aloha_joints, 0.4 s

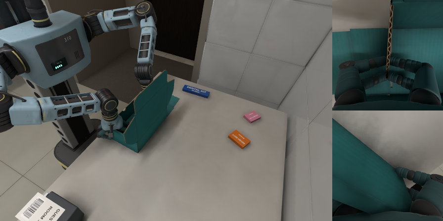R joints 98 32 -112 103 -87 71 27, 444 -100 -2, -1 0 -100, -74 -67 0, 26, tips 19 -21 108, 19 21 107, -19 19 107, -19 -19 108. L joints 109 31 -125 103 -95 57 -19, 508 123 5, 26 -1 -97, -3 -100 0, 0, tips 19 6 108, 19 -7 107, -19 -5 108, -19 5 108. Torso joints 583. Base. Camera 865 -425 684, -33 61 -72, 86 50 4
[1.894, 0.542, -2.185, 1.799, -1.651, 0.986, -0.337, 0.00, 0.019, 0.006, 0.108, 0.019, -0.007, 0.107, -0.019, -0.005, 0.108, -0.019, 0.005, 0.108, 1.710, 0.557, -1.958, 1.792, -1.514, 1.243, 0.469, 0.23, 0.019, -0.021, 0.108, 0.019, 0.021, 0.107, -0.019, 0.019, 0.107, -0.019, -0.019, 0.108, 0.583, 0.000, 0.000, 0.000]

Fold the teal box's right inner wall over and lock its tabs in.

[1.893, 0.540, -2.184, 1.793, -1.647, 0.987, -0.342, 0.01, 0.019, 0.001, 0.104, 0.019, 0.000, 0.103, -0.019, 0.002, 0.102, -0.019, -0.002, 0.102, 1.682, 0.553, -1.966, 1.768, -1.513, 1.221, 0.452, 0.23, 0.019, -0.022, 0.108, 0.019, 0.020, 0.107, -0.019, 0.020, 0.107, -0.019, -0.020, 0.108, 0.582, 0.000, 0.000, 0.000]
